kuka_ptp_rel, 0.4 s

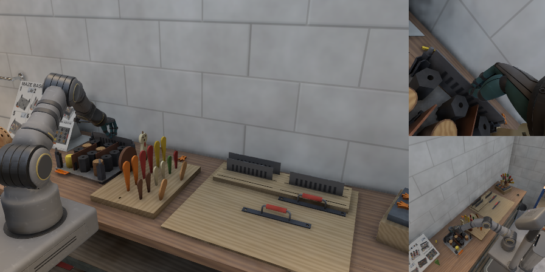R joints -18 53 14 73 -81 28 88, 649 246 105, 22 0 -98, 98 2 22, 0, tips 13 33 104, 17 43 105, 4 44 105. Torso joints 582. Base. Camera -409 -699 657, 84 39 -38, 43 -90 1

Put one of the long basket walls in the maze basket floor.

PTP_REL {A1 -0.62, A2 1.05, A3 -0.94, A4 -0.28, A5 -1.14, A6 -0.57, A7 1.74}
GRIP(0.4)
SET_thumb({thumb_x -1.8, thumb_y -10.8, thumb_z 4.2})
SET_index({index_x 0.1, index_y 7.0, index_z 2.9})
SET_middle({middle_x -0.1, middle_y 3.9, middle_z 1.6})
